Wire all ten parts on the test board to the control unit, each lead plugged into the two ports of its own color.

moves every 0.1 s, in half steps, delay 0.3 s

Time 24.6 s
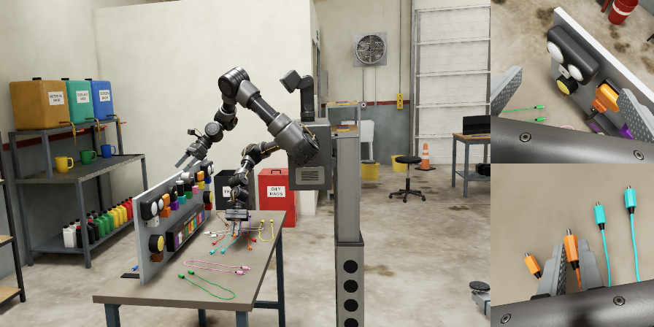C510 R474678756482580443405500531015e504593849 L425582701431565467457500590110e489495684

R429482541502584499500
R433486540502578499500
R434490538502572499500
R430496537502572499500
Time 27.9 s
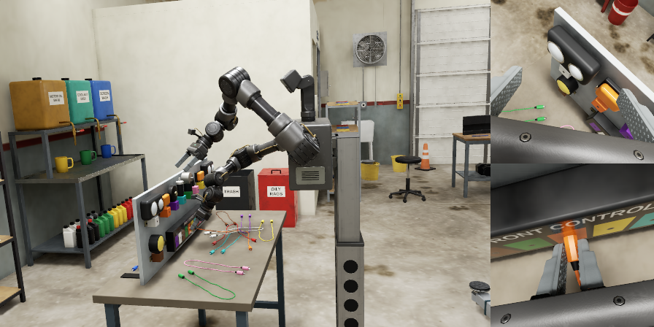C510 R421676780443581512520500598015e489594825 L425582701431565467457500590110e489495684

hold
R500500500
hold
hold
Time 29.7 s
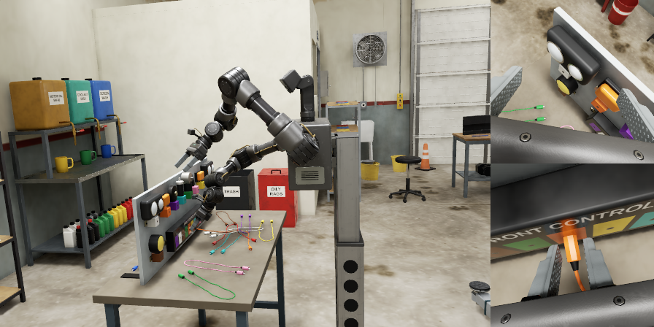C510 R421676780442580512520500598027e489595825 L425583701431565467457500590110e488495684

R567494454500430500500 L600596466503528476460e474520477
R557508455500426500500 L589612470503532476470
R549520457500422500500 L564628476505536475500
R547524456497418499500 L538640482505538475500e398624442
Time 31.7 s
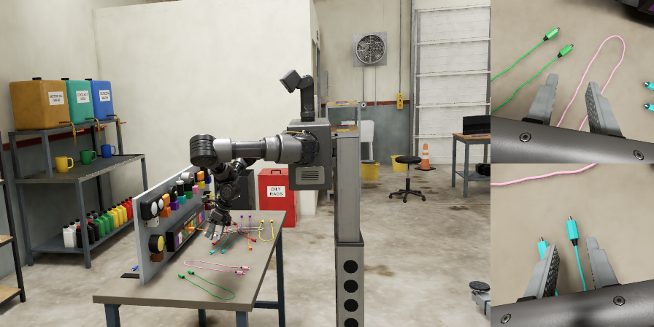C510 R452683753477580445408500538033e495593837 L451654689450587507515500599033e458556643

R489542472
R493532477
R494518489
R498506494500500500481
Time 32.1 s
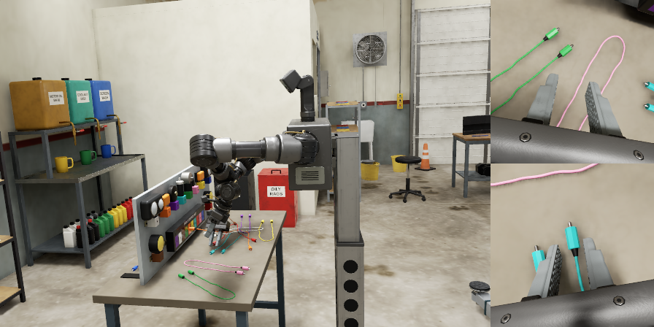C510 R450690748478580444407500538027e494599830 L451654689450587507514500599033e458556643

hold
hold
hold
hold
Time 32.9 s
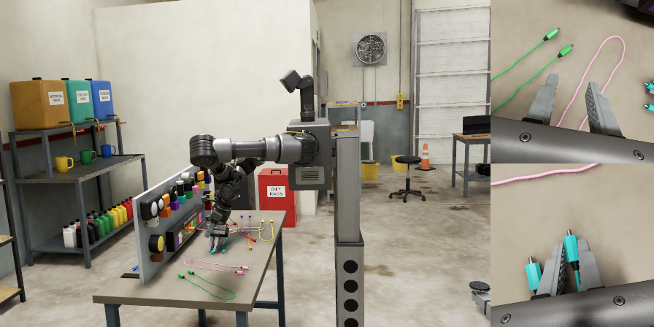C510 R449695744478580444407500537015e493602826 L451654689450587507515500599033e458556643

R590416461512508492500
R609428453512508492500e475456481
R620444448512510492500e468466458
R624448446512510492500e461468430
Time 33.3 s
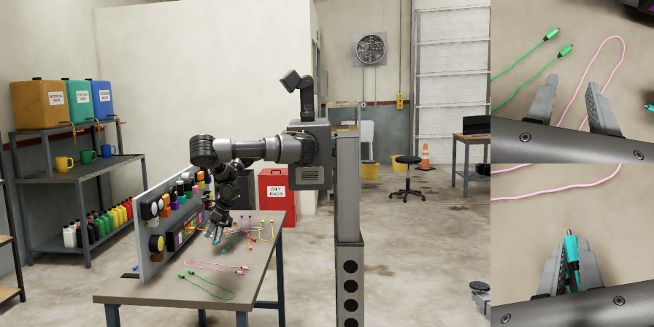C510 R456679742477583449409500541015e491594829 L451654689450587507515500599033e458556642

R616448449512512492500e456464407
R603442453510512493500e452446389
R584428461510512493500
R568414468510512493500
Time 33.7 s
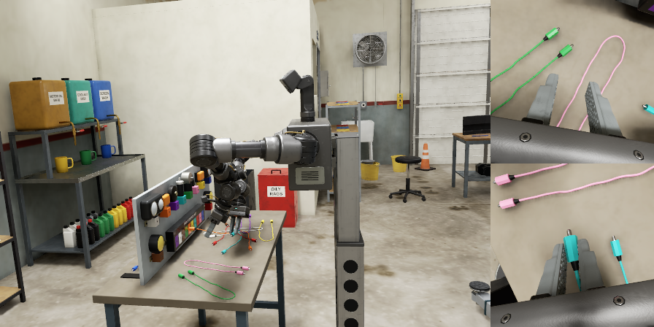C510 R479668732478588457412501547015e485587823 L451654689450587507514500599033e458556642

R547392475510512493500
R530378482510514493500
R515362489510516493500e511326436
R508358493508518493500e528328462
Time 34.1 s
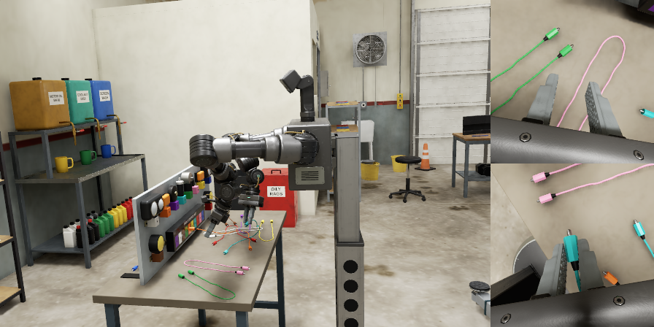C510 R495652725479591464416502554015e477572801 L451654689450587507514500599033e458556643

R505356494508518493500
R504358492508518493500
R502356493506518494500
R502356493506518494500
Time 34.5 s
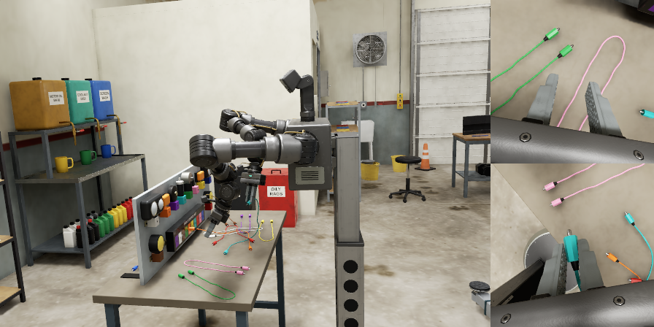C510 R497629723479594471422502562015e478540787 L451654689450587507515500599033e458556643

R502356493506520494500
R501356491505520494500e571400520
R501356491503520497500
R502358493503518497500e588406512
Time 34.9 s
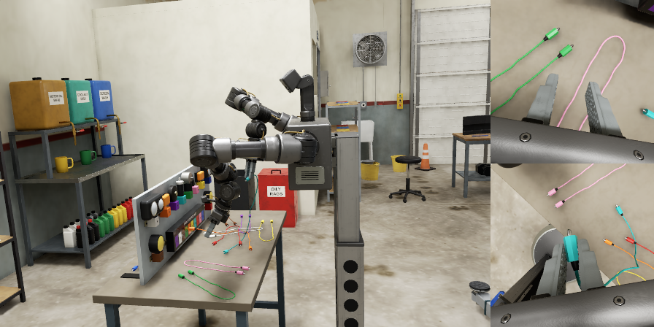C510 R498597721480596479431501573015e488514789 L451654689450587507515500599033e458556642

R502358493503520497500e596408505
R500356492503520497500e598418498
R492360494502520499500e601426489
R476364497502520499500e602434478
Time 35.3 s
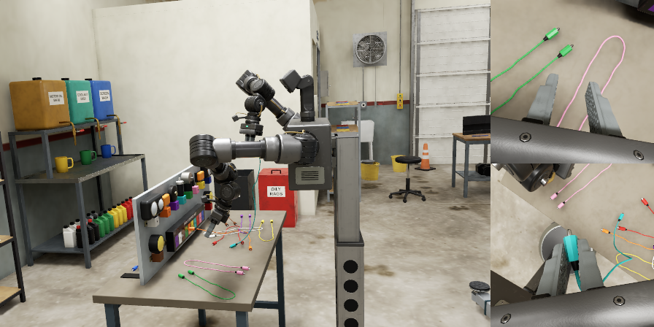C510 R498573720480597484440501580015e503495792 L451654689450587507515500599033e458556642

R445404505501520502500
R408466514501520502500
R397540520501520502500
R412596519501522502500
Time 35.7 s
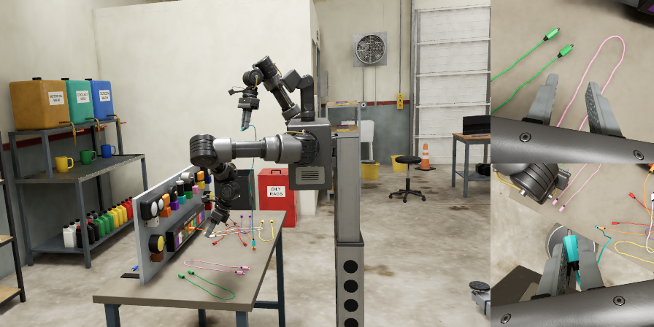C510 R495541719479597488454501589015e524479790 L451653689450587507515500599033e458556642

R443628520501520504500
R469640527500520506500
R483634539498518507500e434554529
R481628554498518507500
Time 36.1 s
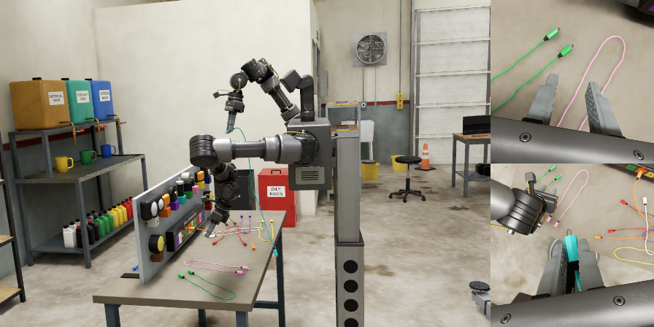C510 R478550722477597492467500594015e519482787 L451654689451587507515500599033e458556643

R476622570500518506500
R470616579500518506500
R470614583500518508500
R470612583499518509500
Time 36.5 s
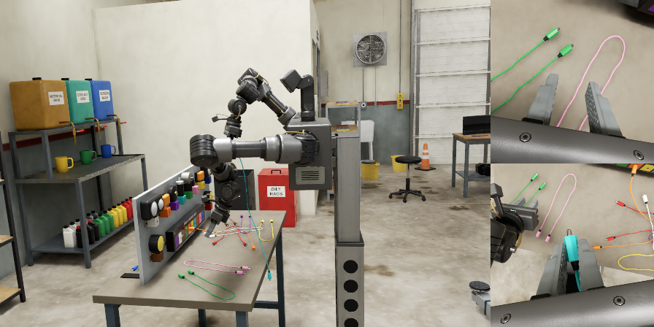C510 R473577731471596495479499598015e505493793 L451653689450586507515500599033e458556642

R473610582499518511500e459568542
R472610584499518511500e463572541 L502498499
R472610584501516510500e465578541
R470612585501516510500e464588547
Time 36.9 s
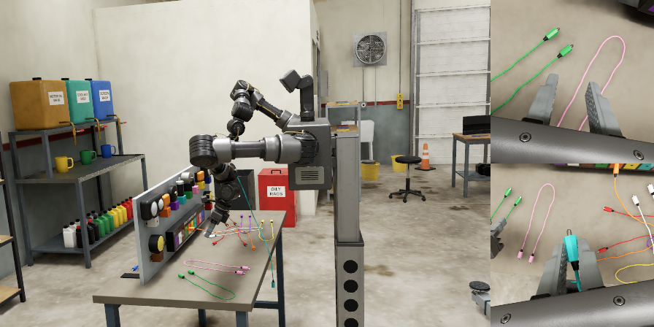C510 R467600747466594498492499600015e495506802 L451654689451587507515500599033e458556642

R470612583500514513500e469602554
R470612583500514513500e476612562
R470614585500514513500e485616566
R470610583502512512500e496606562
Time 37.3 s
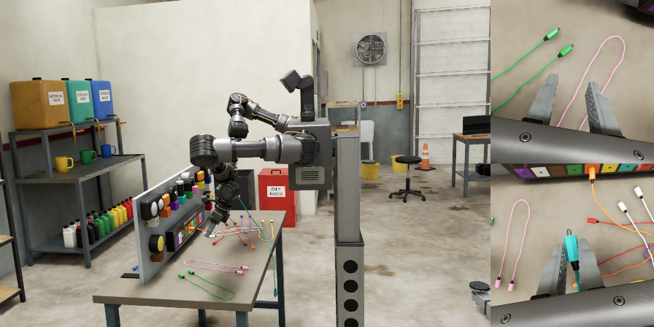C510 R461622764460591502503499600015e487522811 L451653689450587507515500599033e458556642

R468612584500512515500e505606563
R468610584500512515500e517610572
R475584567502508512500e524590562
R486542536e516554539
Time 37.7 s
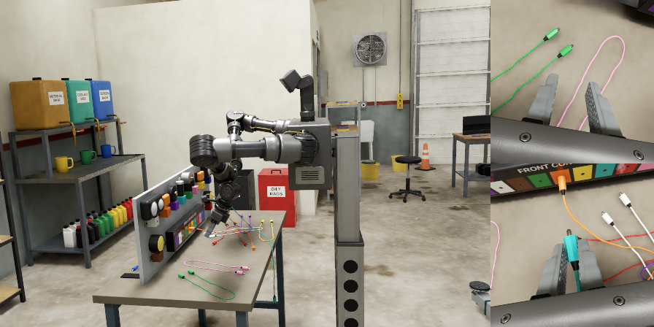C510 R455645780453588507512499599015e484544823 L451654689450587507515500599033e458556642

R494508508
hold
hold
R499498498
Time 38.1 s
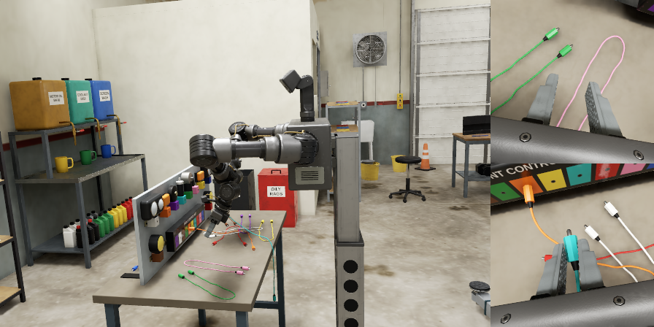C510 R451658791447585509517499599015e487561834 L451653690451587507515500599033e458556642

hold
R489518512499502503500
R469558535499506509500
R445584553502506512500e535590544
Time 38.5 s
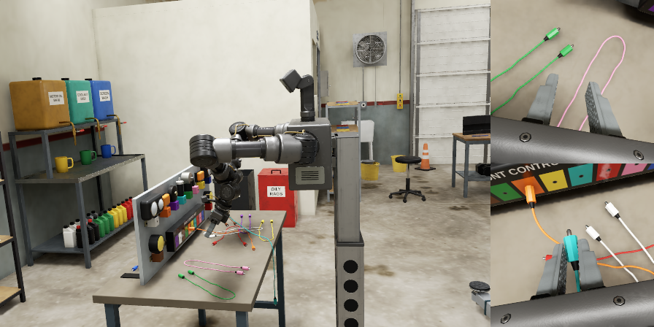C510 R451658791447585510517499599015e488561835 L451654689450587507515500599033e458556642

R426582553501504510500
R422556537
R431528520
R450510507
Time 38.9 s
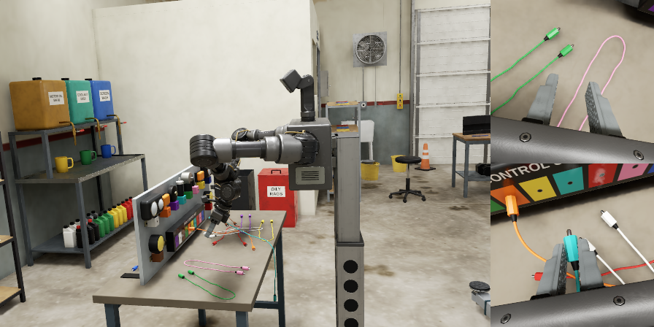C510 R444670797444582512520499598015e491571839 L451653689450587507515500599033e458556642

hold
R494498500
hold
hold
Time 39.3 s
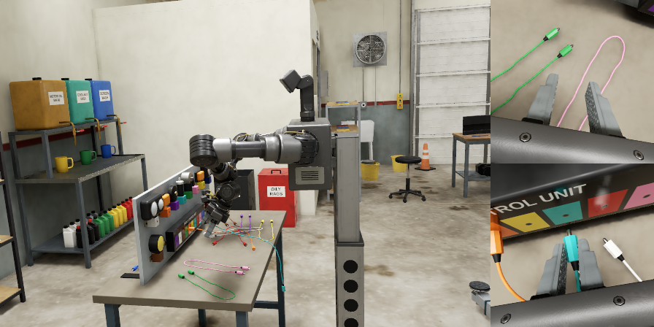C510 R432675801443581512520500598015e492577839 L451654689450587507515500599033e458556642

hold
hold
hold
hold
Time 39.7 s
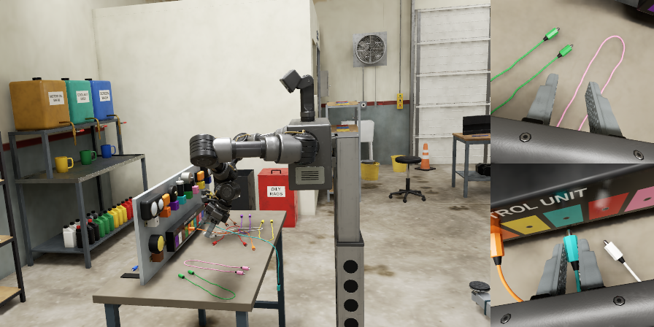C510 R431675802443581511520500598015e492577839 L451653689450587507515500599033e458556642

R492500502501500504500
R483502505502500506500
R480502504
R480500504
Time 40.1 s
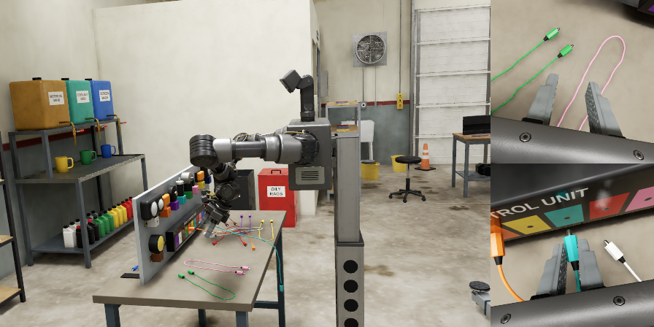C510 R431675801442581511520500598015e492577839 L451653689450587507515500599033e458556642

R482498502
R480498504
R475498506
R470500505
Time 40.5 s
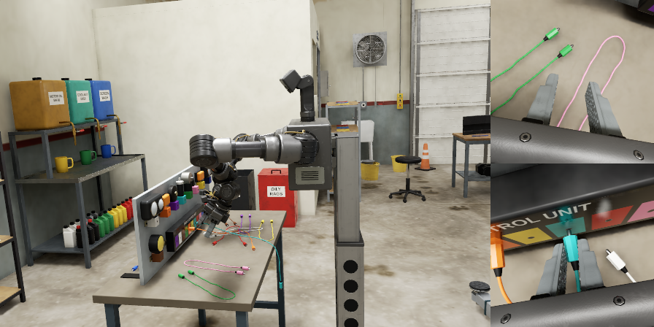C510 R428676802441580512520500598015e491578838 L451654689450587507515500599033e458556642

R470500505
R475500506
hold
R477500505
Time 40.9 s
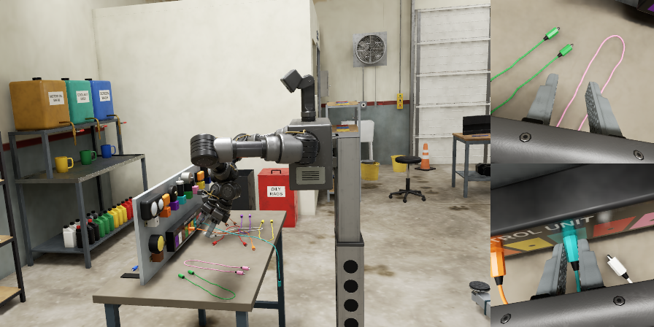C510 R426675803442581512519500598015e491578837 L451653689450586507515500599033e458556642

R490500503
R502500499
R504500499
hold
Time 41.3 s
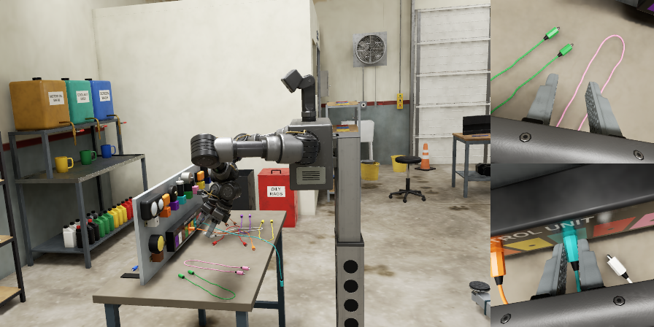C510 R426676803442581512519500598014e491578837 L452653689450586507515500599033e458556642

hold
hold
hold
hold
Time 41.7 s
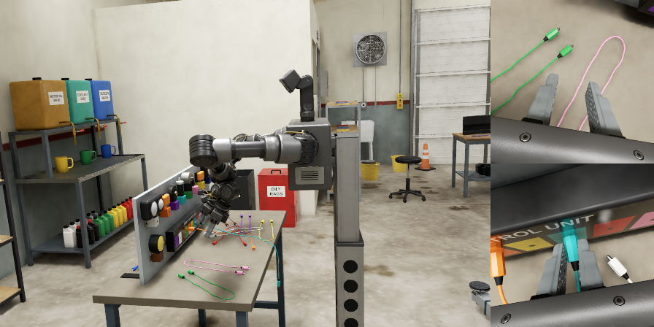C510 R426676803441580512520500598014e491578838 L451653689450587507514500599033e458556642

R504498499
hold
hold
hold
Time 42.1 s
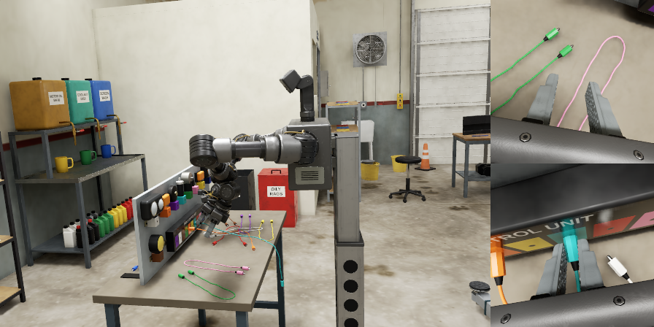C510 R426676803440579512520500598014e491578838 L451654689450587507514500599033e458556642

hold
hold
hold
hold
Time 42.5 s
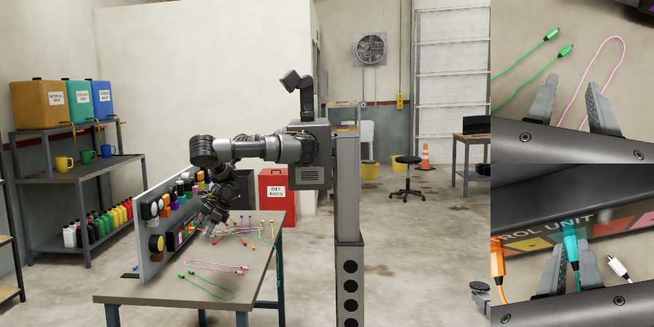C510 R426676803440579512520500598014e491578838 L451654689451587507514500599033e458556642

hold
hold
hold
hold
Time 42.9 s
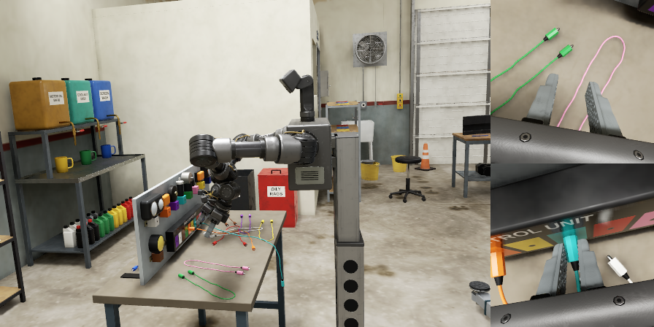C510 R426676803440579512520500598014e491578838 L451654689451587507515500599033e458556642

hold
hold
hold
hold
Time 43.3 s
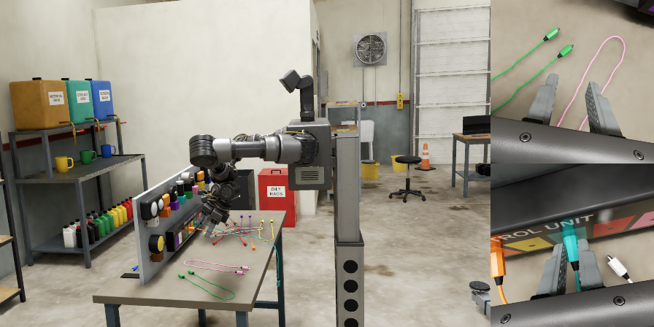C510 R426676803440579512520500598014e491578838 L451654689451587507515500599033e458556642

hold
hold
hold
hold
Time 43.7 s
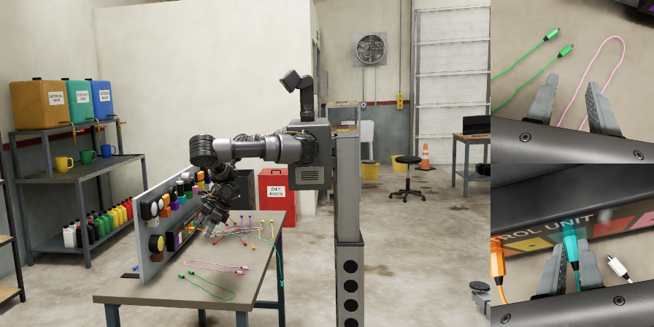C510 R426676803440579512520500598014e491578838 L451654689451587507515500599033e458556642

hold
hold
hold
hold
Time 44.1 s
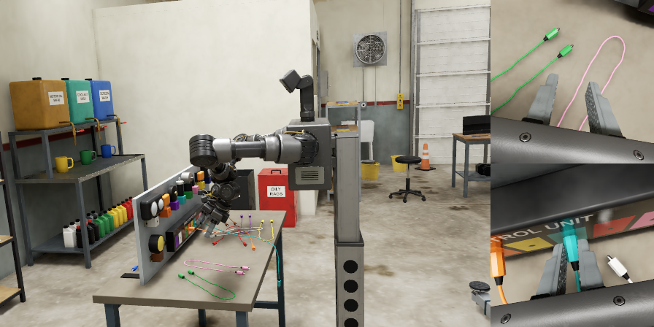C510 R426676803440579512520500598014e491578838 L451654689451587507515500599033e458556642

hold
hold
hold
hold
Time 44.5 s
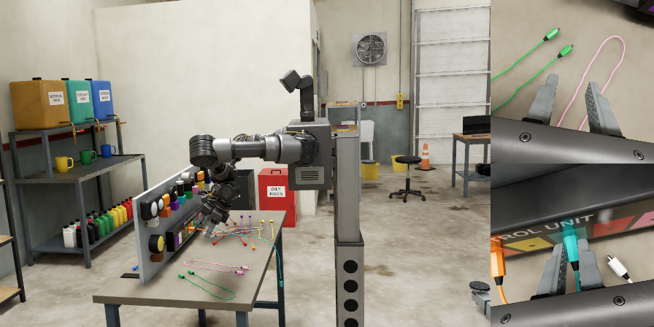C510 R426676803440579512520500598014e491578838 L451654689451587507515500599033e458556642

hold
hold
hold
hold
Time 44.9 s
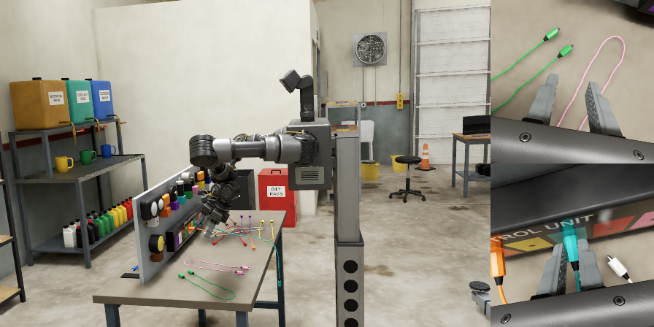C510 R426676803440579512520500598014e491578838 L451654689451587507515500599033e458556642

hold
hold
hold
hold
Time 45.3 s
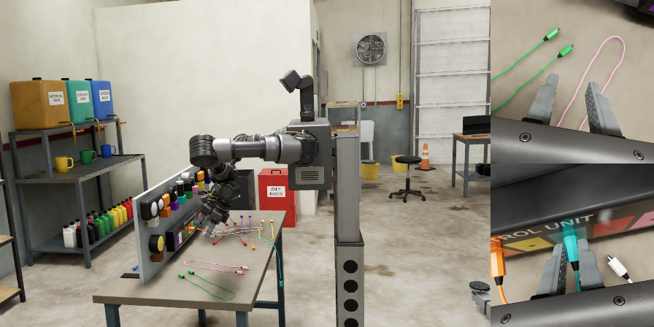C510 R426676803440579512520500598014e491578838 L451654689451587507515500599033e458556642

hold
hold
hold
hold
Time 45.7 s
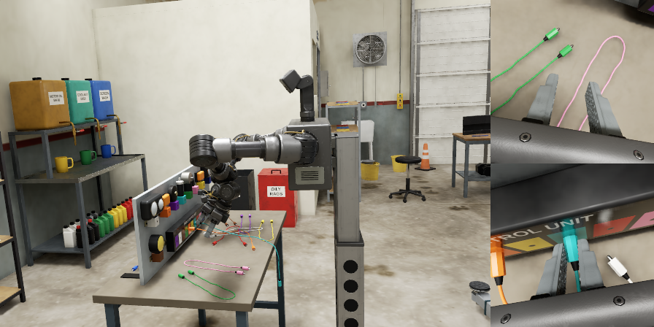C510 R426676803440579512520500598014e491578838 L451654689451587507515500599033e458556642

hold
hold
hold
R502498499
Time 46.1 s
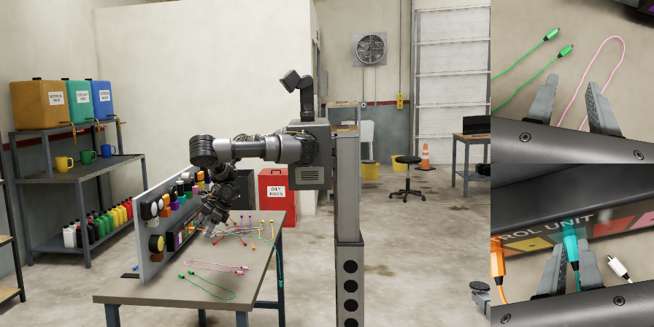C510 R426676803440579512520500598014e491578838 L451654689451587507515500599033e458556642

hold
hold
hold
R500500500
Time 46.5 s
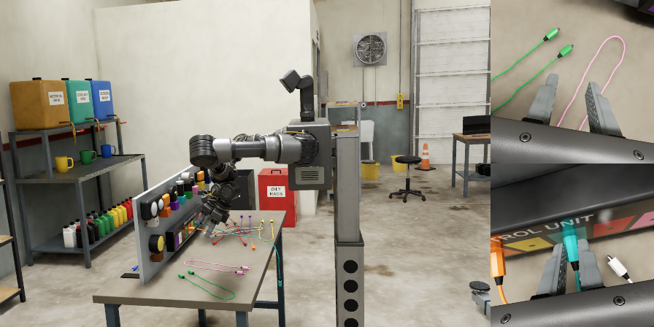C510 R426676803441579512520500598014e491578838 L451654689450587507515500599033e458556642

hold
hold
hold
R500500500500500500512
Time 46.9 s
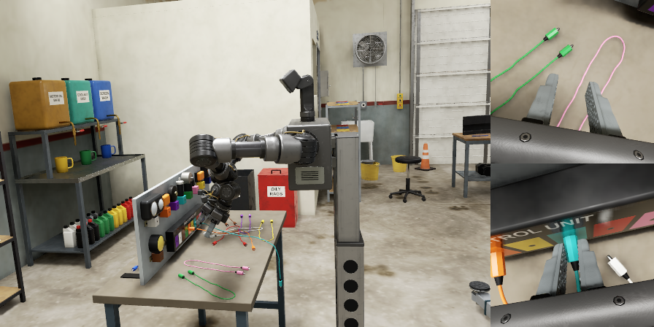C510 R426676803441580512520500598014e491578838 L451653689450587507515500599033e458556642

hold
hold
hold
R506494498 L500500494
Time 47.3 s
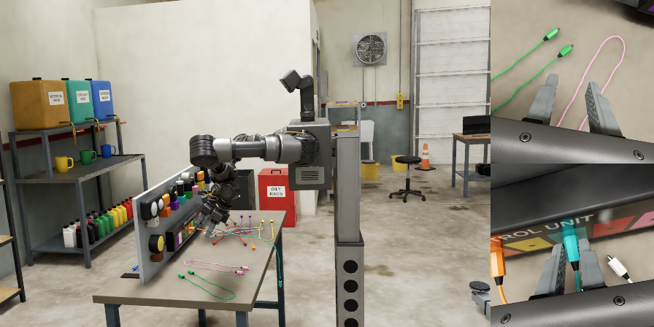C510 R426676803441579512520500598024e491578838 L451654689450587507515500599033e458556642

R527472493 L495500472
R554452485503494497500 L493500445e520522410
R585452471518470484500 L491500417e540530366
R606466456531442471507 L490500401
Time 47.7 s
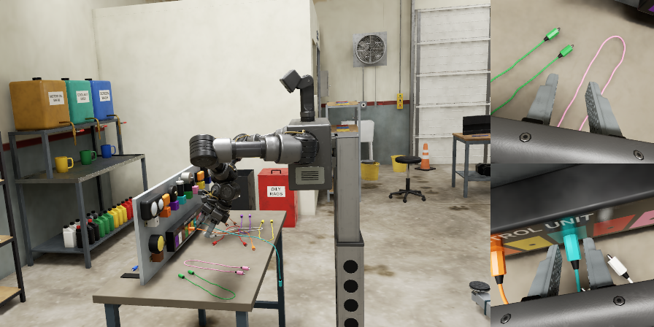C510 R426675803441580512520500598026e491578838 L451654689450587507515500599033e458556642

R609486453539424463500 L488500401
R602500457538418461500e486476481 L488500416
R592510465532416463500e491490486 L490500436
R586514467528412462500 L492500454
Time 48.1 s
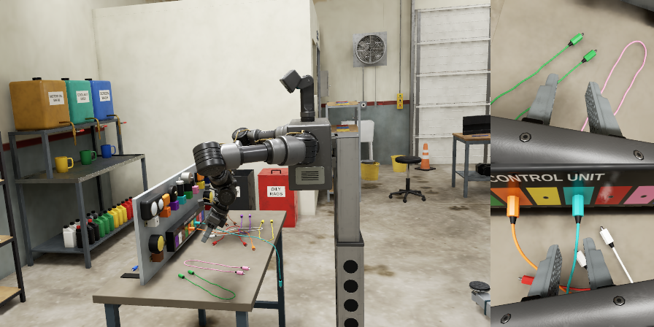C510 R443667796448585509494486599030e491570840 L449654672451587507514500599033e465560620

R582514468522410464500 L497498476
R579512465516410465500
R579510465513408469500
R577508465507408470500e495504491
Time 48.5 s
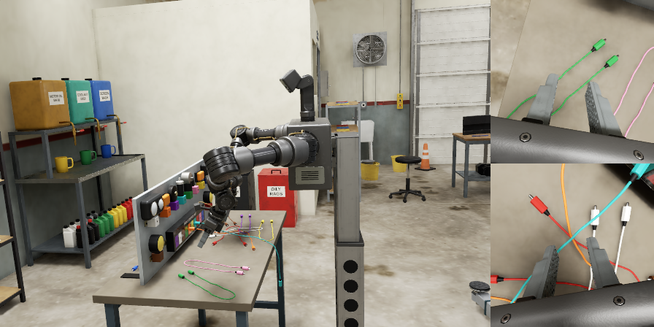C510 R461668789467594504436475573033e489566837 L447654660451587507515500599033e477562600

R578508467504406472500e497512497
R578510469497406471500
R582510466492406473500
R583508463488408476500
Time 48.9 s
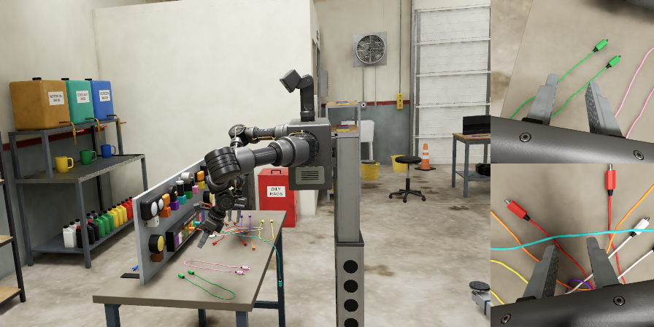C510 R477670782488599497402489519033e487565834 L447654660451587507515500599033e478562599

R587510462483406478500
R589514462479408479500
R590524461475416481500 L500500500
R585532463476426484500e492540473
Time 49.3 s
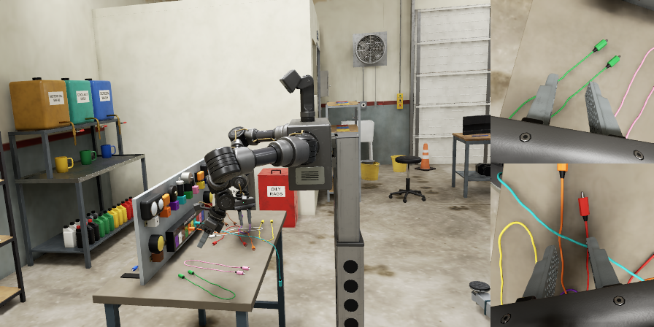C510 R493672775509599491410504456033e487568832 L447653660450587507515500599033e478562599

R562540472482448489500
R538540482488470495500
R516526491495488497500
R506510498
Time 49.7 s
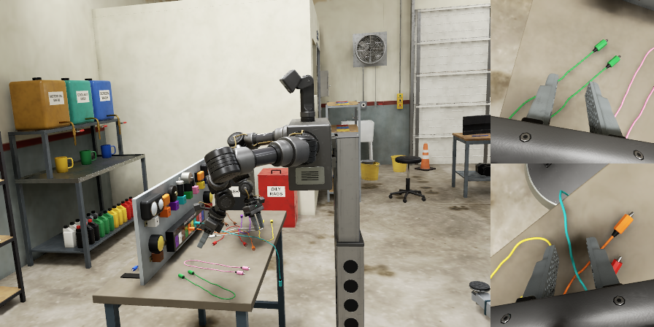C510 R508676768526595486443503418033e485575828 L447654660450587507515500599033e478562599

hold
hold
R503504501500504500496
R511520503500518500500
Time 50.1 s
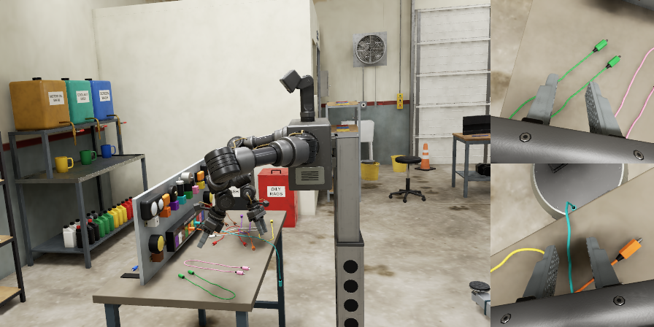C510 R513682766531594485455500411033e485580826 L447654660450587507515500599033e478562599

R521540502500532500500
R525554499498536501496
R521556493498530501496
R516548491500518500496
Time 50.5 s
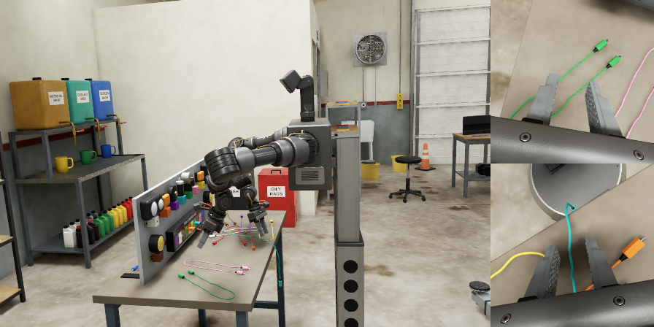C510 R514684766530594483449501414029e486582827 L447654659450587507515500599033e478562599

R510534491500508500496
R505518494500502500496
R501506497500500500496
R500500500500500500496
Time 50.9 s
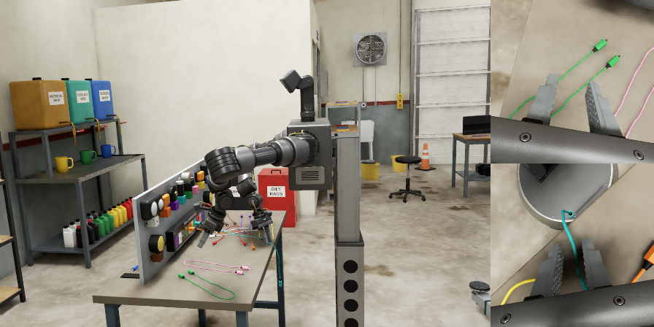C510 R518695765526594478434500425021e491593831 L447653660450587507515500599033e478562599

R501500502500498500496
R501500502500500500496
R500500500500500500496
R500500500500500500497
